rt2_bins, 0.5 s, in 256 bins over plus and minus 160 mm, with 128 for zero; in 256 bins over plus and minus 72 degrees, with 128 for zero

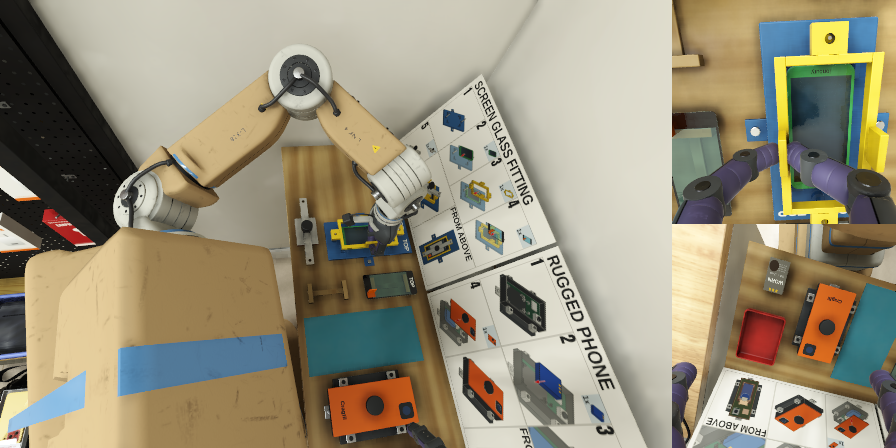R 275 -211 303, 0 0 -100, 0 100 0, 126, tips 0 -74 146, 0 74 147. L 419 193 56, 0 1 -100, 23 97 1, 0, tips 0 8 145, 0 -8 146. Base. Camera 139 -48 792, 26 38 -89, 93 -36 12

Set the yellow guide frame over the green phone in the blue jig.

0 128 128 128 128 128 128 0 128 128 128 128 128 128 129 128 113 128 128 128 255 128 128 128 128 128 128 128 128 128
